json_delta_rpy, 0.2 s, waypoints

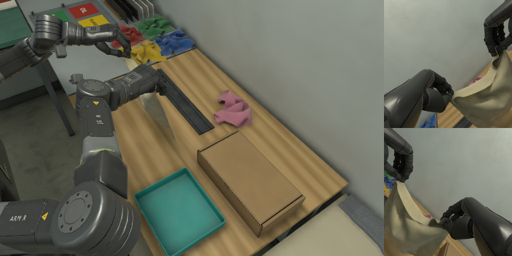R 510 -66 287, 50 16 -85, 81 27 53, 0, tips 17 49 121, 27 55 126, 4 52 125, -13 48 122, -28 50 110. L 509 123 288, 51 -16 -85, -81 26 -53, 0, tips 16 -50 120, 23 -55 124, 4 -52 123, -12 -51 122, -27 -53 110. Base. Camera 261 -646 841, 36 55 -76, 84 -54 0

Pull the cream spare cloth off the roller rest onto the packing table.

{"right": {"position": {"x": 0.4, "y": 0.1, "z": -0.1}, "thumb": {"thumb_x": 2.4, "thumb_y": 21.4, "thumb_z": -11.8}, "index": {"index_x": -6.8, "index_y": -17.3, "index_z": -7.6}, "middle": {"middle_x": 0.8, "middle_y": -6.8, "middle_z": -3.6}, "ring": {"ring_x": 0.0, "ring_y": -0.1, "ring_z": 0.0}}, "left": {"position": {"x": 0.4, "y": 0.2, "z": -0.1}, "thumb": {"thumb_x": 3.0, "thumb_y": -16.6, "thumb_z": -9.4}, "index": {"index_x": -2.6, "index_y": 13.9, "index_z": -5.9}, "middle": {"middle_x": 0.3, "middle_y": 4.6, "middle_z": -2.2}, "ring": {"ring_x": 0.0, "ring_y": 0.1, "ring_z": 0.0}, "little": {"little_x": -0.1, "little_y": -0.5, "little_z": 0.0}}, "base": {"forward": 0.2, "left": 0.1, "turn_left": 0.0}}
